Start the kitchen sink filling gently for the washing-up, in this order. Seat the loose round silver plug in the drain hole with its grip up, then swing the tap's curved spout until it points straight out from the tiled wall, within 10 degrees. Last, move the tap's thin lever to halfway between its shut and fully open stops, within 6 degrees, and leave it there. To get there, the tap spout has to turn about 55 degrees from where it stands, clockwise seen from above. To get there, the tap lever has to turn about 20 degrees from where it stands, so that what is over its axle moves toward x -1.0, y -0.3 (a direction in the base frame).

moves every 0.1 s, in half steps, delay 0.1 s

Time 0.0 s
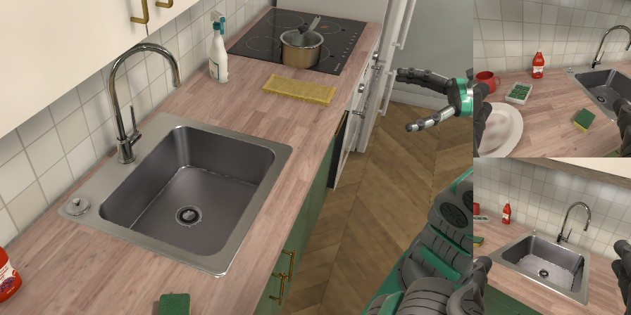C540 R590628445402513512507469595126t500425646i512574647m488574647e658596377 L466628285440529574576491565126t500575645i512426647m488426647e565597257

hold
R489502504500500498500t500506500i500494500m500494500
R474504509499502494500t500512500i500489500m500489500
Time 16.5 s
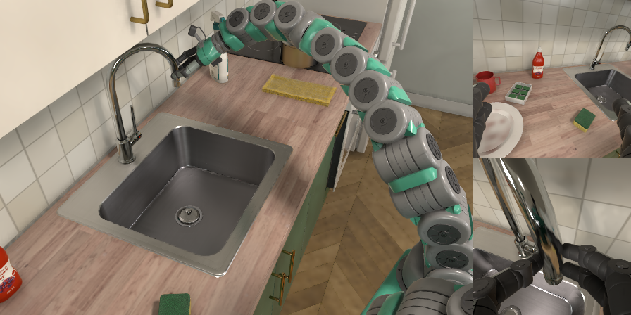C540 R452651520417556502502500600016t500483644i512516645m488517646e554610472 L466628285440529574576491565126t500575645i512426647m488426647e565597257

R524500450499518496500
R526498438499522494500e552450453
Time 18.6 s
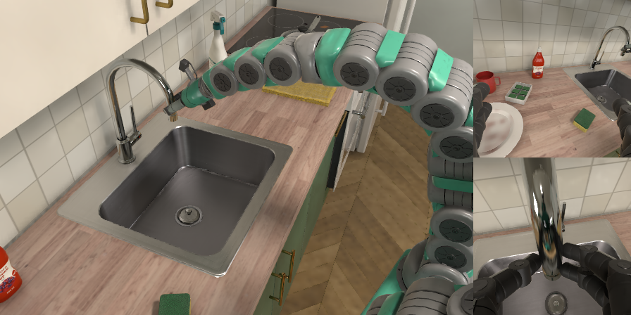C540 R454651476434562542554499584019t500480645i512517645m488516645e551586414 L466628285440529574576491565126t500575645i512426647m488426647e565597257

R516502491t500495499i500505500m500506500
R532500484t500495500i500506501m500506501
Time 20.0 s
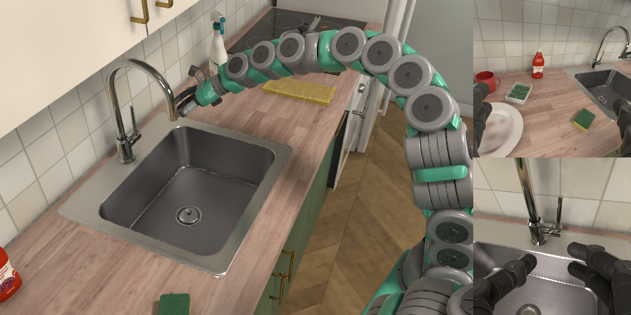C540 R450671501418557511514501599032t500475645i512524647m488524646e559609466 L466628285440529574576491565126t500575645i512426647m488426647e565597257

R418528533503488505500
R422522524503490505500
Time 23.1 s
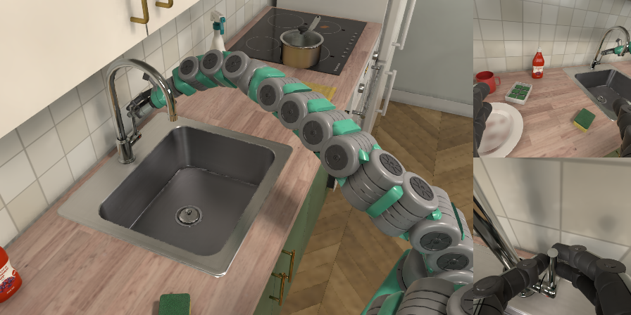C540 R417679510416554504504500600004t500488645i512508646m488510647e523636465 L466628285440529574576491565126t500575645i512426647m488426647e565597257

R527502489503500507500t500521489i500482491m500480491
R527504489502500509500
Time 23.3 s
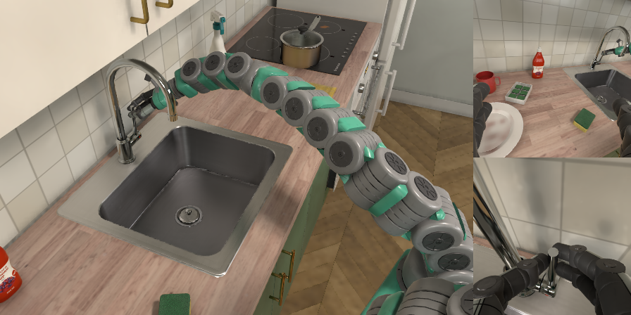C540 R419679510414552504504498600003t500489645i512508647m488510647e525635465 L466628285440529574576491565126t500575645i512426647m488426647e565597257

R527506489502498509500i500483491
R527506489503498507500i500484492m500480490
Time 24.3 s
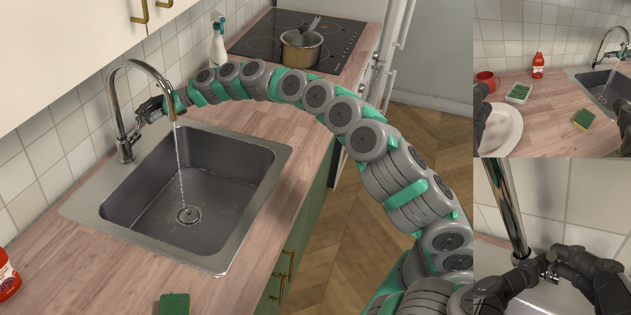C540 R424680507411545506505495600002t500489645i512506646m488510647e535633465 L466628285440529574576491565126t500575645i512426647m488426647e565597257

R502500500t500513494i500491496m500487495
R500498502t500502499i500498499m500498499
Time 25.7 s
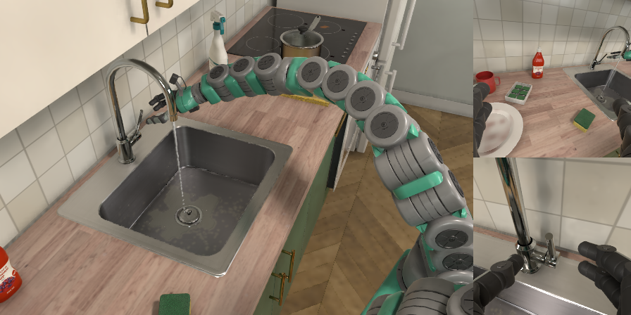C540 R436676507411545507506496600064t500458646i512539647m488539647e549626469 L466628285440529574576491565126t500575645i512426647m488426647e565597257

R609456507495508493500
R608454509495508493500
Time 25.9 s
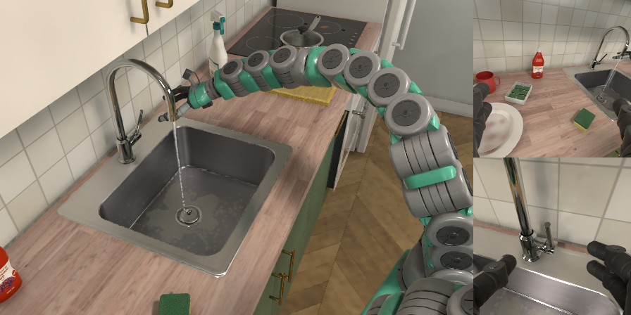C540 R446673507412546509508497600078t500452646i512546647m488547647e560620471 L466628285440529574576491565126t500575645i512426647m488426647e565597257

R601460505495508493500
R592460508495508493500
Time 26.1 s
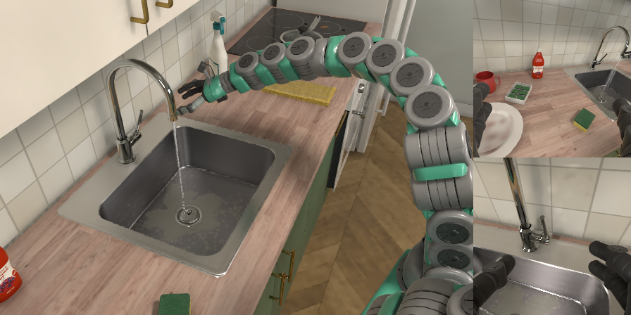C540 R457668508413548511512498599080t500451646i512547647m488548647e570613471 L466628285440529574576491565126t500575645i512426647m488426647e565597257

R570474505
R546480507497502495500
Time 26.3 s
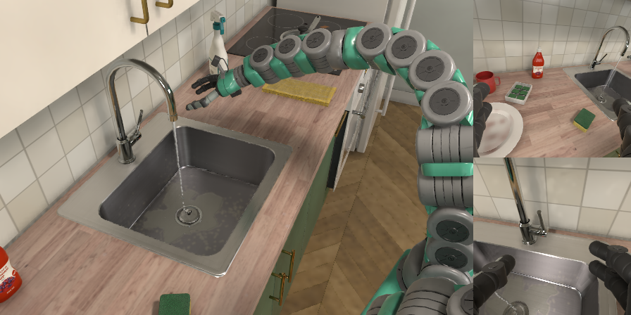C540 R467664508414550513515499599080t500451645i512547647m488548647e579607470 L466628285440529574576491565126t500575645i512426647m488426647e565597257

R522492502
hold
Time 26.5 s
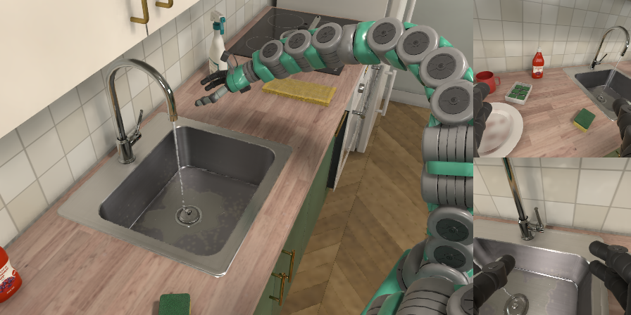C540 R472661509415551514516500599080t500451645i512547647m488548647e583604469 L466628285440529574576491565126t500575645i512426647m488426647e565597257

hold
R498502498500500500500
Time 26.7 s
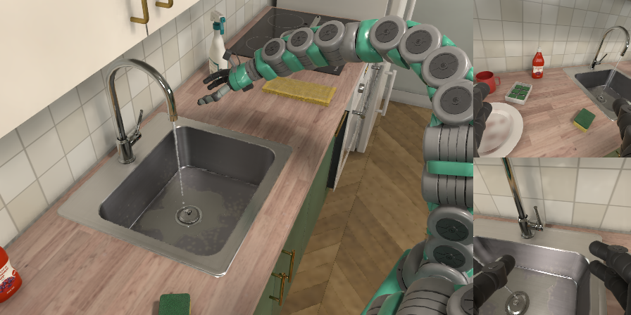C540 R474661509415551514516500599080t500451645i512547647m488548647e583604469 L466628285440529574576491565126t500575645i512426647m488426647e565597257

hold
hold
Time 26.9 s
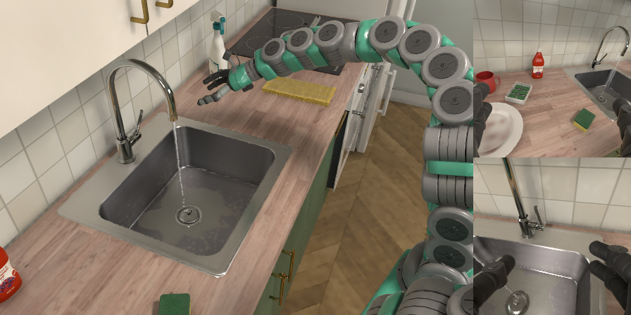C540 R473661509415551514516500599080t500451645i512547647m488548647e583604469 L466628285440529574576491565126t500575645i512426647m488426647e565597257

R500500500
hold
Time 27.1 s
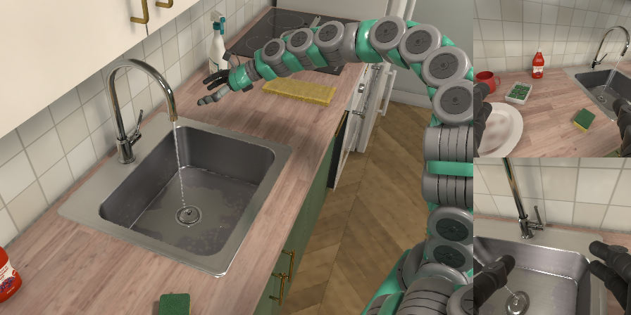C540 R473661509415551514516500599080t500451645i512547647m488548647e583604469 L466628285440529574576491565126t500575645i512426647m488426647e565597257

hold
hold
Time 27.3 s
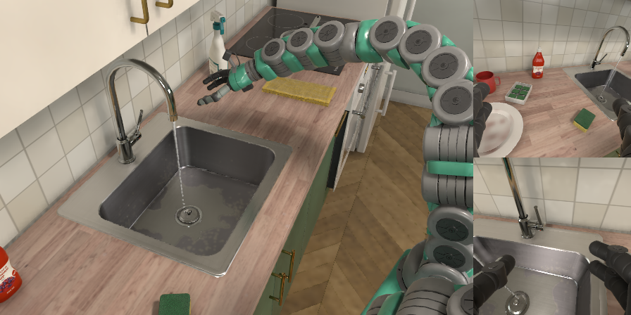C540 R473661509415551514516500599080t500451645i512547647m488548647e583604469 L466628285440529574576491565126t500575645i512426647m488426647e565597257

hold
hold
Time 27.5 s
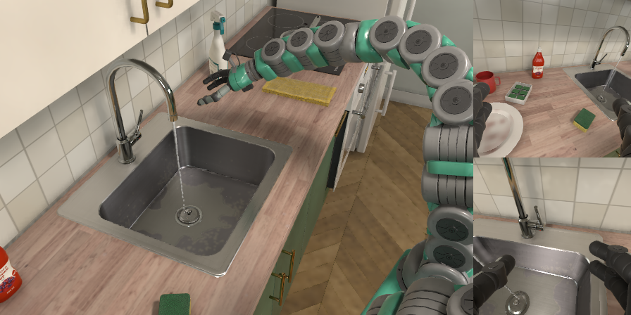C540 R473661509415551514516500599080t500451645i512547647m488548647e583604469 L466628285440529574576491565126t500575645i512426647m488426647e565597257

hold
hold
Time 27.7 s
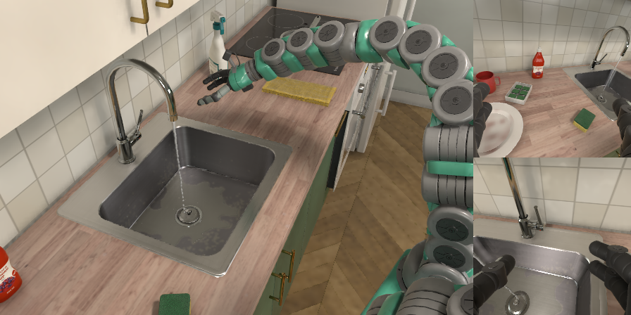C540 R473661509415551514516500599080t500451645i512547647m488548647e583604469 L466628285440529574576491565126t500575645i512426647m488426647e565597257

hold
hold
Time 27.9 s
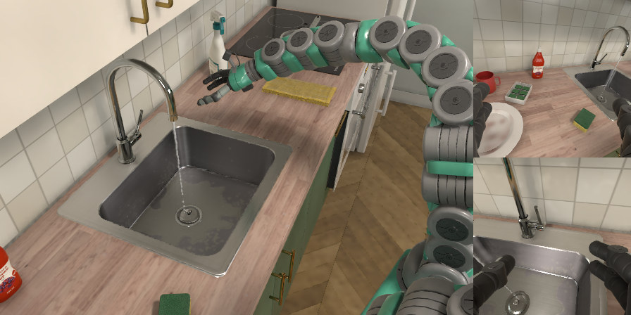C540 R473661509415551514516500599080t500451645i512547647m488548647e583604469 L466628285440529574576491565126t500575645i512426647m488426647e565597257

hold
hold
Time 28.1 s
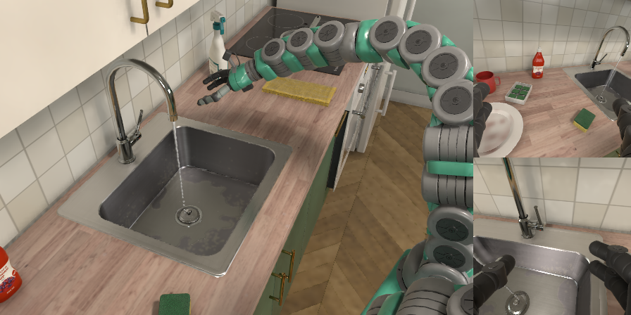C540 R473661509415551514516500599080t500451645i512547647m488548647e583604469 L466628285440529574576491565126t500575645i512426647m488426647e565597257

hold
hold
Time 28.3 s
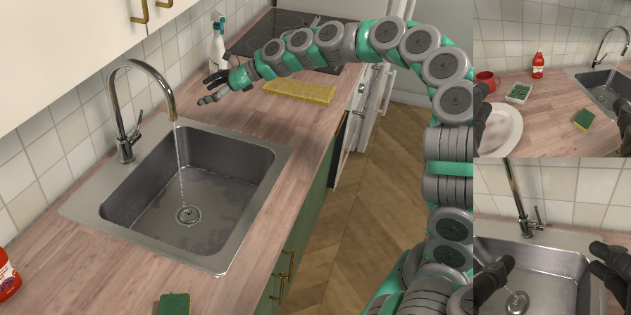C540 R473661509415551514516500599080t500451645i512547647m488548647e583604469 L466628285440529574576491565126t500575645i512426647m488426647e565597257

hold
hold
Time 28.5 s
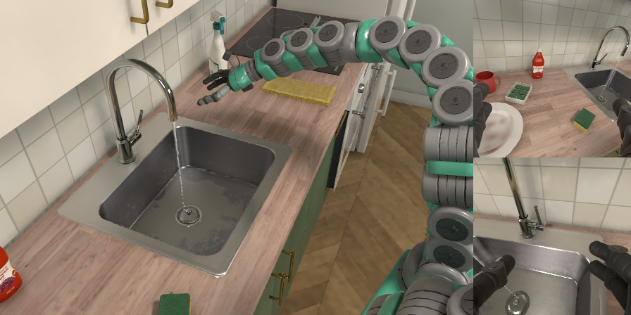C540 R473661509415551514516500599080t500451645i512547647m488548647e583604469 L466628285440529574576491565126t500575645i512426647m488426647e565597257

hold
hold
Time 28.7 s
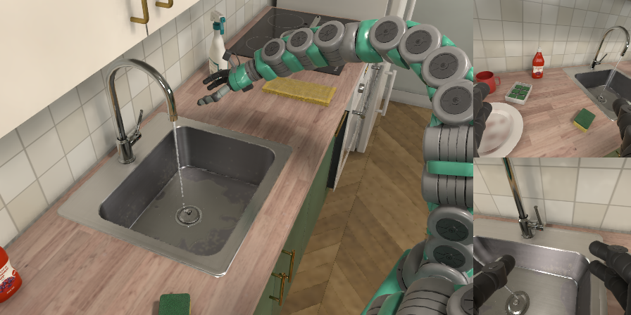C540 R473661509415551514516500599080t500451645i512547647m488548647e583604469 L466628285440529574576491565126t500575645i512426647m488426647e565597257

hold
hold
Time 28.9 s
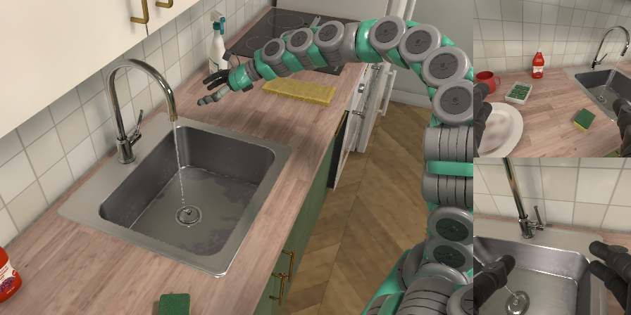C540 R473661509415551514516500599080t500451645i512547647m488548647e583604469 L466628285440529574576491565126t500575645i512426647m488426647e565597257

hold
hold
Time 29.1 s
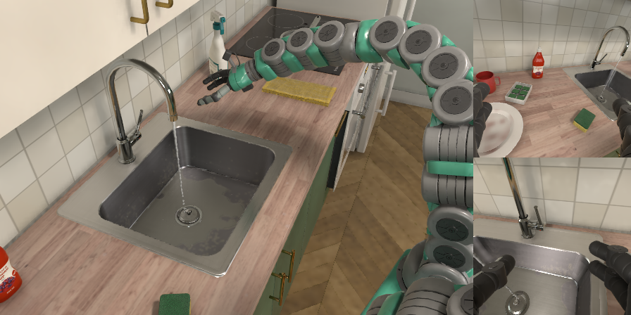C540 R473661509415551514516500599080t500451645i512547647m488548647e583604469 L466628285440529574576491565126t500575645i512426647m488426647e565597257

hold
hold
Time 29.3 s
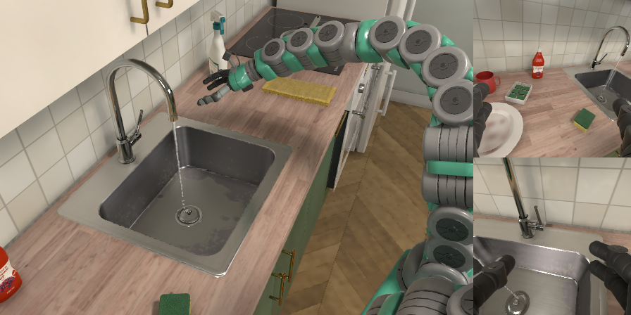C540 R473661509415551514516500599080t500451645i512547647m488548647e583604469 L466628285440529574576491565126t500575645i512426647m488426647e565597257

hold
hold
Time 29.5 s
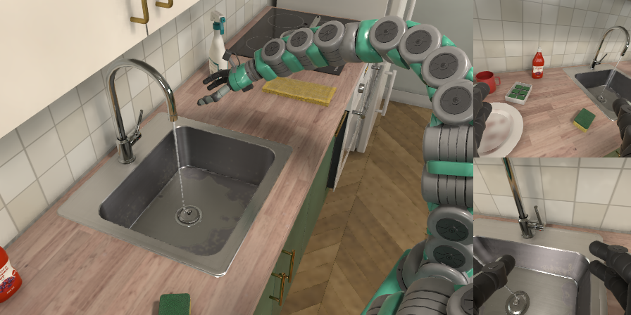C540 R473661509415551514516500599080t500451645i512547647m488548647e583604469 L466628285440529574576491565126t500575645i512426647m488426647e565597257

hold
hold
